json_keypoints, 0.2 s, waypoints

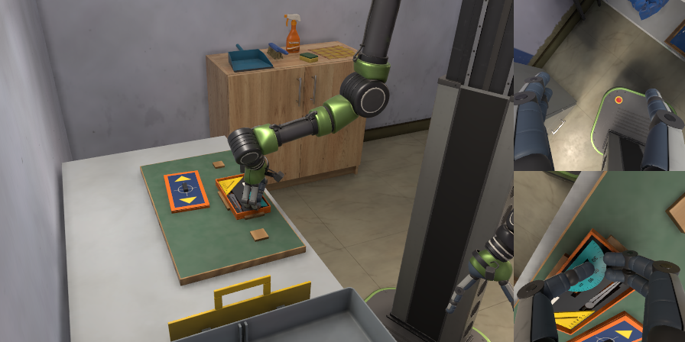R 335 -416 802, -1 1 -100, 92 39 0, 11, tips 0 -15 129, 12 13 131, -12 13 131. L 209 214 734, 40 27 -88, 24 -95 -19, 126, tips 0 75 145, 12 -74 147, -12 -74 147. Camera 1112 374 1555, -61 -62 -50, -71 70 0
{"right": {"points": [335.7, -417.5, 922.2, 320.7, -422.0, 802.2, 349.2, -409.9, 802.2], "thumb": [0.0, -14.8, 129.3], "index": [11.5, 13.2, 130.9], "middle": [-11.5, 13.4, 130.7]}, "left": {"points": [161.6, 181.1, 838.9, 226.6, 144.0, 720.0, 192.0, 283.3, 747.4], "thumb": [0.0, 75.2, 145.4], "index": [11.5, -74.1, 146.5], "middle": [-11.5, -74.1, 146.5]}}

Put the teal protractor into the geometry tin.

{"right": {"points": [336.1, -416.4, 921.8, 326.1, -418.7, 801.8, 344.5, -410.9, 801.8], "thumb": [0.0, -11.1, 127.5], "index": [11.5, 10.3, 130.0], "middle": [-11.5, 10.8, 129.6]}, "left": {"points": [161.8, 181.1, 838.9, 226.7, 144.0, 720.0, 192.1, 283.3, 747.4]}}
